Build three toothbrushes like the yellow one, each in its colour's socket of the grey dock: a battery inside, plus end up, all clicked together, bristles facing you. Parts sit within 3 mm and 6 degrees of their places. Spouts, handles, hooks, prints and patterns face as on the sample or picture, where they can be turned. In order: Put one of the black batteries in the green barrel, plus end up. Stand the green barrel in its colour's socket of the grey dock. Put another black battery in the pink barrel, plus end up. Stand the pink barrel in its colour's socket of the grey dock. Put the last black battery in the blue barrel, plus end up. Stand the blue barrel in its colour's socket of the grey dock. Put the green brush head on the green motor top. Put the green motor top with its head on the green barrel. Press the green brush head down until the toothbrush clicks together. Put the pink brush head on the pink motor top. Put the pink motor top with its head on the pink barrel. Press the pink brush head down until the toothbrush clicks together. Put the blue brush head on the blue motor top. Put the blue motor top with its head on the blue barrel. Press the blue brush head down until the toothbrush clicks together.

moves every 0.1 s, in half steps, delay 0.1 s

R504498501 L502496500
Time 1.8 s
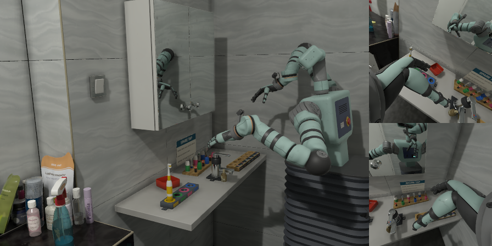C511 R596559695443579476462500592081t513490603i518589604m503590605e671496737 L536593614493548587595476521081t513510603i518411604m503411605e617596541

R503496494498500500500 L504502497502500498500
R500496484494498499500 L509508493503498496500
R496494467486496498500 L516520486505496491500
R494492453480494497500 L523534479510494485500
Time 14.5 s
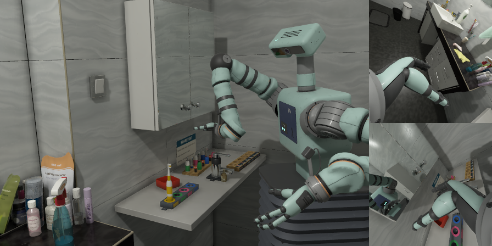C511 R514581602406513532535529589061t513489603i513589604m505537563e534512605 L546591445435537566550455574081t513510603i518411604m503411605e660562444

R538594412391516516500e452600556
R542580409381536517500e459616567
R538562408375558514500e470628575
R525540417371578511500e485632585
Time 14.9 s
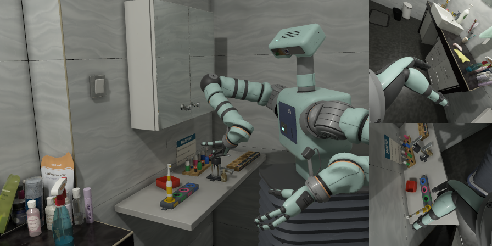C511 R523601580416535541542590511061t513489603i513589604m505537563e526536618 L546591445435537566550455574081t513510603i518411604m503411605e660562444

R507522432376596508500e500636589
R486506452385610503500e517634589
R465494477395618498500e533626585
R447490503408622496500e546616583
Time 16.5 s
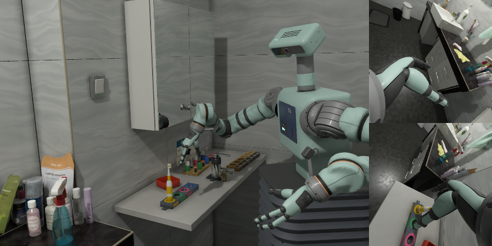C511 R503604587502599516421511439061t513490603i513589604m505537563e547588656 L546591445435537566550455574081t513510603i518411604m503411605e660562443

R508500531496510497500t500510501i500490501
R511504554492518497500t500512501i500489501
R514508576490524497500t500513500i500488500
R516510593488530496500t500512500i500487500e568510563
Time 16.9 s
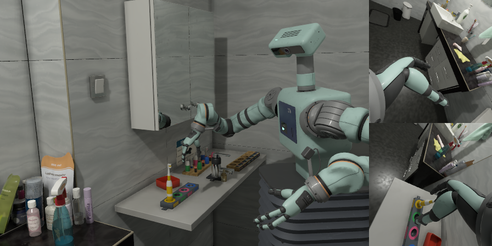C511 R504605598506599510415510449042t513502605i513576605m505537563e555588665 L546591445435537566550455574081t513510603i518411604m503411605e660562444

R515512599486532498500t500512500i500488500e579512561
R513510601486534500500t500513500i500488500e583506559
R511508600486534500500t500511500i500489500e584500551
R511508600486534500500t500509500i500495500e585498543
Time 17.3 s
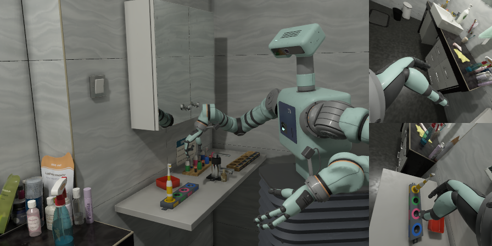C511 R507608619508600497405506471020t513517605i513561605m505537563e573590678 L546591445435537566550455574081t513510603i518411604m503411605e660562444

R509508598488534500500t500502500i500496500e582500535
R507508598488534502500t500503500e576504524
R506506596487536504500t500505499i500493499m500500499e572506518
R506506594487536504500t500502500i500499500e565506511
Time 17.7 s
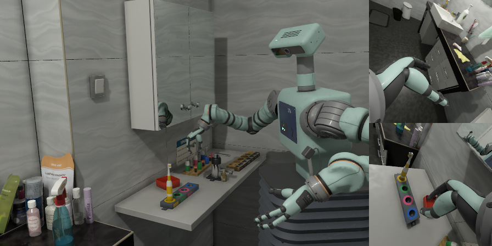C511 R509610640503599485400503496012t513522605i513556605m505537563e590590684 L546591445435537566550455574081t513510603i518411604m503411605e660562443

R504506593487534504500t500505499i500495499e560510504
R504506593487534504500t500499500i500502500e553512499
R504508591489534507500m500500501e547514494
R506510594489534507500e543514492
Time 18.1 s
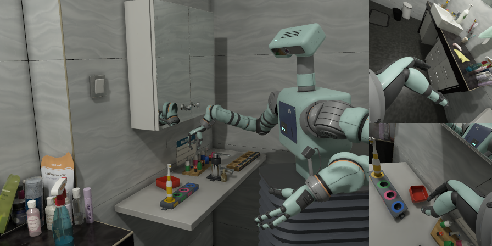C511 R509612663493596474403499525011t513523604i513556605m505537562e602592684 L546591445435537566550455574081t513510603i518411604m503411605e660562443

R508510594487534506500e538514491
R510512594487534506500e532516488
R512516596487536506500e528518486
R516522597487534506500e526518485
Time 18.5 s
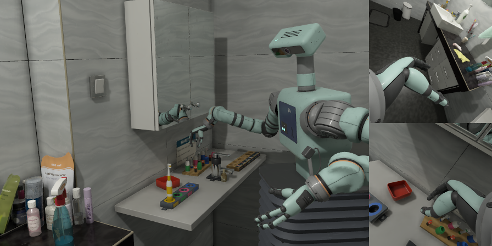C511 R511615684481593467413499549012t513522604i513556605m505537563e610595682 L546591445435537566550455574081t513510603i518411604m503411605e660562443

R521528598487532508500e524520483
R530538595487530508500e527524477
R539546588489528509500
R546552583489526509500
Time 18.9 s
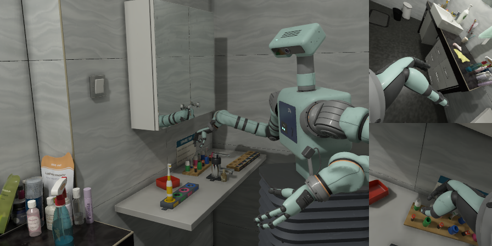C511 R517622702469588464424499565012t513522604i513556605m505537563e616600678 L546591445435537566550455574081t513510603i518411604m503411605e660562443

R548554579489526511500
R545554570491524509500
R541548560493520507500
R529536542495514505500
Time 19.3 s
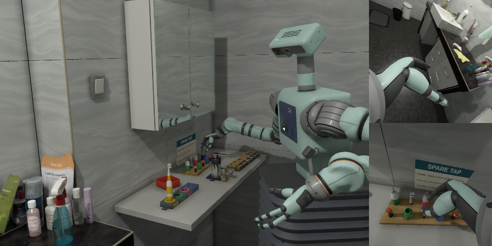C511 R527633719456583464437500577012t513522604i513556605m505537563e621603674 L546591445435537566550455574081t513510603i518411604m503411605e660562443

R519522527497510504500
R509510511
R502502502
R498498500500500500500
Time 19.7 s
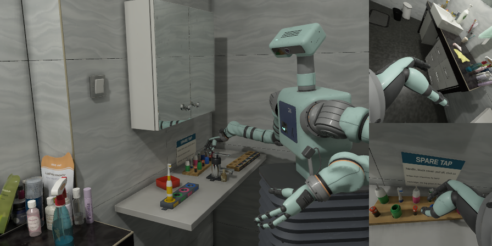C511 R530636722453581465440500580012t513522604i513556605m505537563e621604673 L546591445435537566550455574081t513510603i518411604m503411605e660562443

hold
R498498498
R495504495
R489514492
R481526487
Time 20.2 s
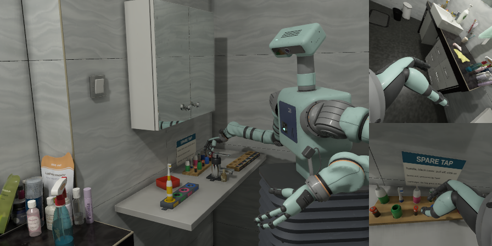C511 R528638722453581465440500580012t513522604i513556605m505537563e620605672 L546591445435537566550455574081t513510603i518411604m503411605e660562443

R478532483e478522481
R480528485
R485524488
R489518491
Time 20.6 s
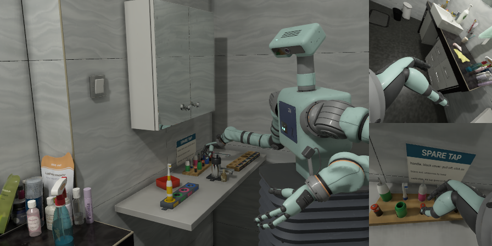C511 R524644719453581465440500580012t513522604i513556605m505537563e616609669 L546591445435537566550455574081t513510603i518411604m503411605e660562443

R491514493
R495506495
hold
hold
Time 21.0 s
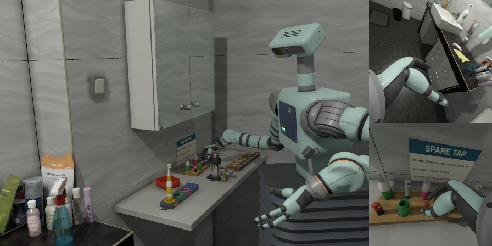C511 R523647717453581465440500580012t513522604i513556605m505537563e615610668 L546591445435537566550455574081t513510603i518411604m503411605e660562443

Rt500502500i500499500
Rt500505500i500497500
hold
Rt500504500i500497500
Rt500504500i500497500
Ri500497500
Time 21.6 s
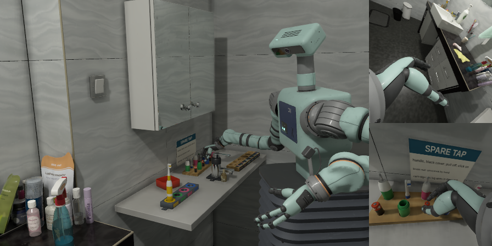C511 R523646717453581465440500580005t513527604i513553605m505537563e615610668 L546591445435537566550455574081t513510603i518411604m503411605e660562443

Rt500504500i500496500
Rt500499500i500499500
Rt500504499i500496499m500500499
Rt500509497i501492497m500500497
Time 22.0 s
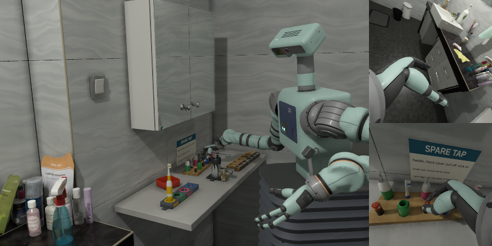C511 R523646717453581465440500580002t513529604i513551605m505537562e615610668 L546591445435537566550455574081t513510603i518411604m503411605e660562443

Rt501512496i502490496
Rm500500497
R500498500t501512496i501490497m500500497
Ri501489496
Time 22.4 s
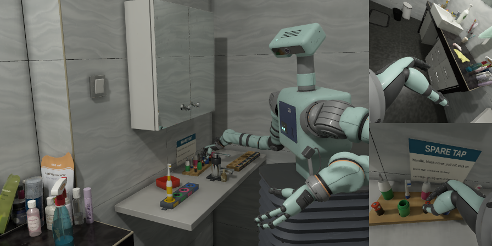C511 R523647717453581465440500580001t513530604i513550605m505537558e615610668 L546591445435537566550455574081t513510603i518411604m503411605e660562443

Rm500500497
Ri502488496
Rt501512496m500500497
hold
R498498498
Rm500500498
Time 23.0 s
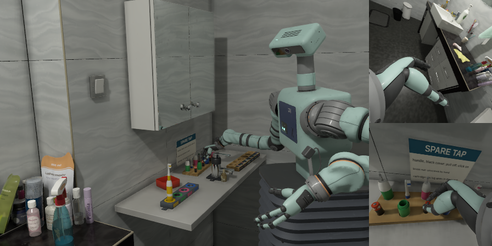C511 R523647717453581465440500580001t513530604i513550605m505537555e614610668 L546591445435537566550455574081t513510603i518411604m503411605e660562443

hold
hold
R500484500
R500468500
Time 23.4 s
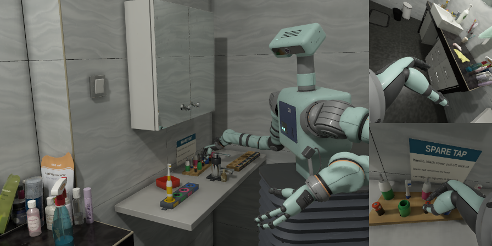C511 R523646717454581465440500580001t513530604i513550605m506537553e615609668 L546591445435537566550455574081t513510603i518411604m503411605e660562443

R498450498498498502500
R497434496498492502500
R490422483500484500500
R482422467500476500500
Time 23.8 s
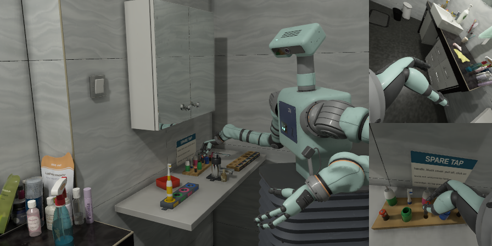C511 R522632715455581462435500576001t513530604i513550605m506537553e617605673 L546591445435537566550455574081t513510603i518411604m503411605e660562443

R476456454500474500500
R473496448500478500500
R479516463500484500500
R490522483498492500500e487514488
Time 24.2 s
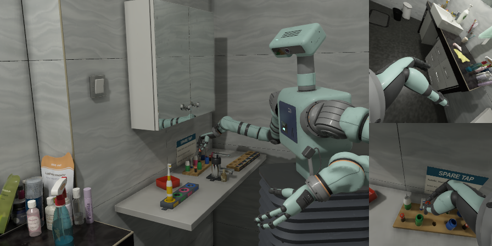C511 R517628706462581456425500566001t513530604i513550605m506537553e615603675 L546591445435537566550455574081t513510603i518411604m503411605e660562443

R497514494
R500504500500498500500
R502498500
hold
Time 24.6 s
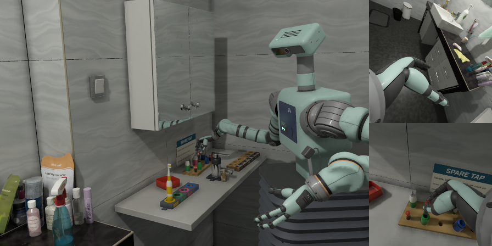C511 R517631705463581455423500564001t513530604i513550605m506537553e614604674 L546591445435537566550455574081t513510603i518411604m503411605e660562443

R500498500
R502504500502500500500
R504510499504500501500
R504516499
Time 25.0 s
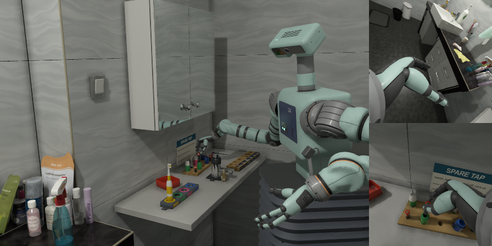C511 R517633705463582456423499563001t513530604i513550605m506537553e614605673 L546591445435537566550455574081t513510603i518411604m503411605e660562443

R502520498
R500530498
R500538500
R500536502
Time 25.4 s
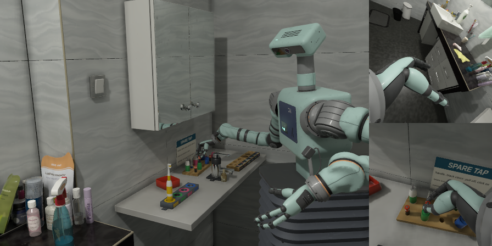C511 R517639705463582456423499563001t513530604i513550605m506537553e614607671 L546591445435537566550455574081t513510603i518411604m503411605e660562443

R500528500t502509497i502491497m500501500
R500514498t501503499i501497499m500501500
R500502500t500499500i500501500m500499500
R500498500i499501500m500499500
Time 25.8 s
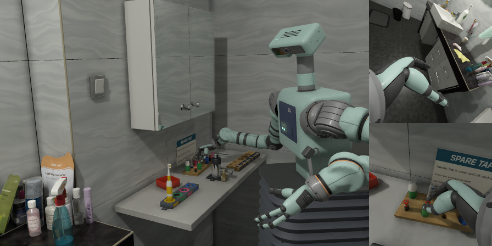C511 R517644705463582456423499564003t513529604i513552605m506537553e613609670 L546591445435537566550455574081t513510603i518411604m503411605e660562443

Rt499498500i499502500
Rt500498500i500502500
Rt500493500i500506500m500500501
Rt500488500i500510500m500500503
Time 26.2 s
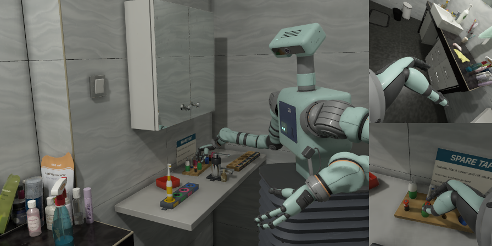C511 R517644705463582456423499564009t513525604i513556605m506537554e613609670 L546591445435537566550455574081t513510603i518411604m503411605e660562443

Rm500500505
Rm500500505
Rm500500505
Rm500500504
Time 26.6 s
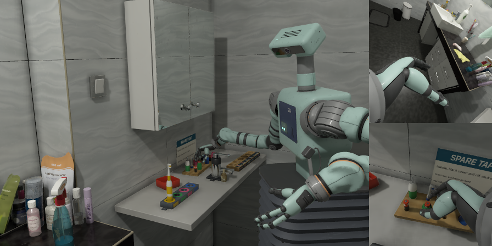C511 R517644705463582456423499564021t512516604i513563605m506536559e613609670 L546591445435537566550455574081t513510603i518411604m503411605e660562443

Rm500500503
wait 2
R500510502498500502500
R499522504496500503500
R499526504494500503500
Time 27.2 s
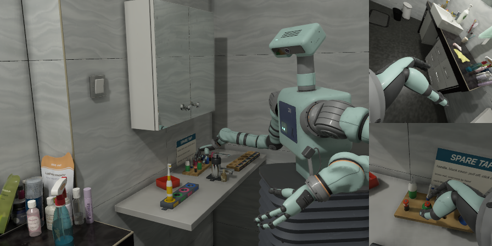C511 R517646705462581455423499563021t512516604i513563605m506536562e612609669 L546591445435537566550455574081t513510603i518411604m503411605e660562443

R499524504494500503500
R500514502
hold
hold
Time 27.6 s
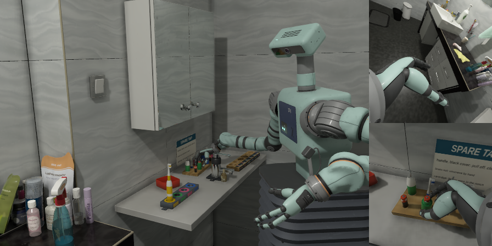C511 R517650706461579452423500563021t512516604i513563605m506536562e610610668 L546591445435537566550455574081t513510603i518411604m503411605e660562443

Rt500502500i500498500
Rt500505500i500496500
Ri500496500
Rt500504500i500496500
Rt500503500i500496500
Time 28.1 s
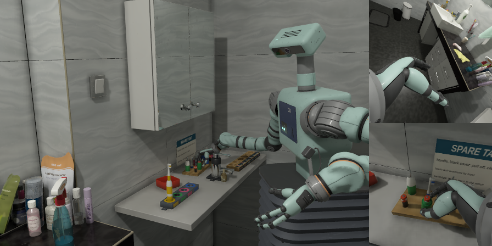C511 R517650706461579452423500563015t513520604i513559605m506536562e610610668 L546591445435537566550455574081t513510603i518411604m503411605e660562443

Rt500503500i500496500
Rt500501500i500496500
Rt500501500i500498500
Rt501506499i501495499m500500499
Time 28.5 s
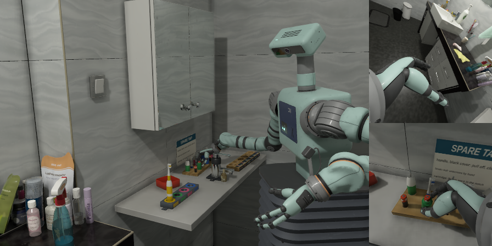C511 R517650706461579452423500563013t513521604i513556606m506536562e610610668 L546591445435537566550455574081t513510603i518411604m503411605e660562443

Rt501510497i501491497m500500497
Rt501511497
Rt501511497i501489497m500500497
Rm500500497
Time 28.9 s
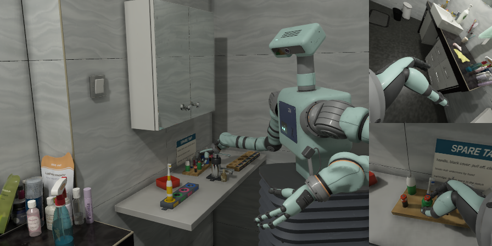C511 R517650706461579452423500563011t513523604i513556605m506537559e610610668 L546591445435537566550455574081t513510603i518411604m503411605e660562443

hold
Rm500500497
R502494500
R502484500
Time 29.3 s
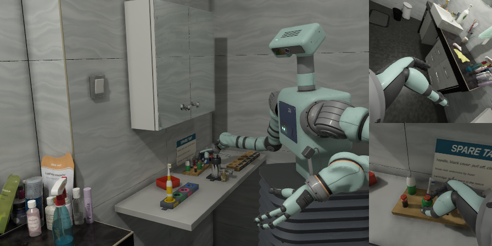C511 R517649706461579452423500563011t513523604i513555605m506537555e610610668 L546591445435537566550455574081t513510603i518411604m503411605e660562443

R500468498m500500498
R497450492
R493434479e515492508
R486428456500502500500m500501499
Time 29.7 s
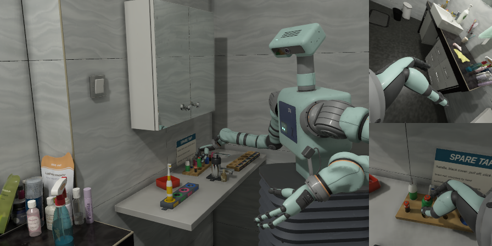C511 R516640704461579453423500564011t513523604i513555605m506537554e613608670 L546591445435537566550455574081t513510603i518411604m503411605e660562443

R479430433500504500500
R473444416500504502500
R470462405498504502500
R469474401498504500500e484526470
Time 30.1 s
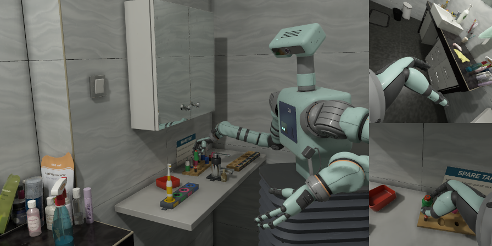C511 R510627683459579455425499567011t513523604i513555605m506538553e615610668 L546591445435537566550455574081t513510603i518411604m503411605e660562443

R469482399500504500500e477532461
R467488397e471534456
R469494397498504500500
R469496399498504500500
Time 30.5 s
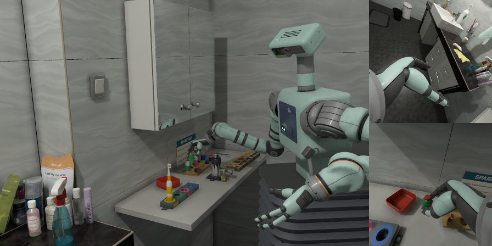C511 R503626661457579456428500569011t513523604i513555605m506538553e609617658 L546591445435537566550455574081t513510603i518411604m503411605e660562443

R469496399498504500500
R469498399500504500500
R469498397500504502500
R469500397500506500500
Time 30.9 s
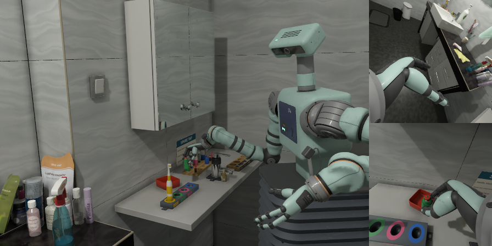C511 R497626641456579457430499571011t513523604i513555605m506538553e600623645 L546591445435537566550455574081t513510603i518411604m503411605e660562443

R469504399498508500500e462514435
R471514401498512500500t500510498e466504463
R472524408500514500500e466498483
R477540426500512500500e474498495
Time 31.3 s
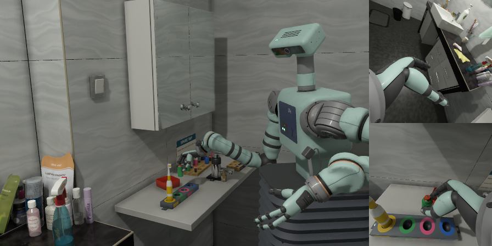C511 R489630617452579462437499578011t512523604i513555605m506538553e592625635 L546591445435537566550455574081t513510603i518411604m503411605e660562443

R483554445500510500500e481496508
R490548468e491496511
R498534488e499498506
R500516498e504500503
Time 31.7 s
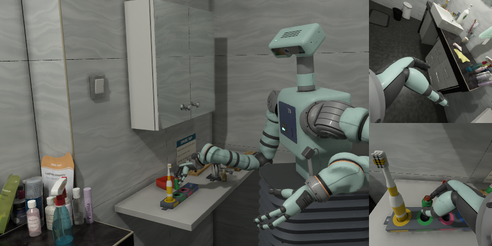C511 R487639611450579464440499580011t512523604i513555605m506538553e590624636 L546591445435537566550455574081t513510603i518411604m503411605e660562443

R502504502e502500502
hold
hold
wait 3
R501496504
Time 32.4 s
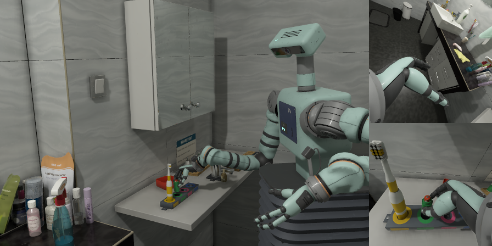C511 R487640611451579463440500580011t512523604i513555605m506538553e590624636 L546591445435537566550455574081t513510603i518411604m503411605e660562443

hold
hold
hold
R502506500498502502500
R504514499
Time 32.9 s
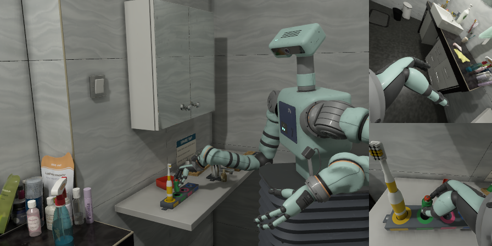C511 R487641611450579463441500580011t512523604i513555605m506538553e590624636 L546591445435537566550455574081t513510603i518411604m503411605e660562443

R502516498
R502518502
R502522502
R502522502
